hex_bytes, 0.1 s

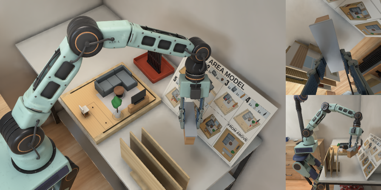R 179 956 621, 1 93 -36, 100 -1 0, 40. Base. Camera 1143, 1 79 61, 100 -1 0

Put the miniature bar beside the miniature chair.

7FB73677588481494AC6D800800800
